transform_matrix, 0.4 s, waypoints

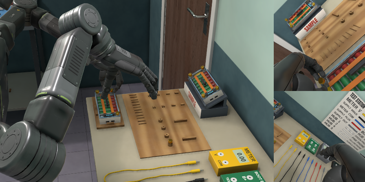R 434 -228 358, 0 0 -100, 100 0 0, 96, tips 15 -12 123, 21 106 124, 4 106 125, -13 107 122, -28 104 102. L 453 308 51, -1 0 -100, -99 14 1, 19, tips 15 -30 125, 24 -63 125, 7 -64 125, -10 -40 66, -22 -39 59. Base. Camera 300 -1028 856, 16 84 -52, 98 -19 0
right matrix: -0.001 1.000 0.001 0.434 1.000 0.001 0.000 -0.228 0.000 0.001 -1.000 0.358; gripper: 0.096; thumb: 0.015 -0.012 0.123; index: 0.021 0.106 0.124; middle: 0.004 0.106 0.125; ring: -0.013 0.107 0.122; little: -0.028 0.104 0.102
left matrix: -0.145 -0.989 -0.014 0.453 -0.989 0.145 -0.002 0.308 0.004 0.013 -1.000 0.051; gripper: 0.019; thumb: 0.015 -0.030 0.125; index: 0.024 -0.063 0.125; middle: 0.007 -0.064 0.125; ring: -0.010 -0.040 0.066; little: -0.022 -0.039 0.059
base: 0.000 0.000 0.000

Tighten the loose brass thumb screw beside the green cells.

right matrix: -0.001 1.000 0.000 0.434 1.000 0.001 0.001 -0.228 0.001 0.000 -1.000 0.358
left matrix: 0.652 -0.758 -0.006 0.455 -0.758 -0.652 -0.002 0.306 -0.002 0.006 -1.000 0.051; ring: -0.010 -0.040 0.065; little: -0.021 -0.039 0.059
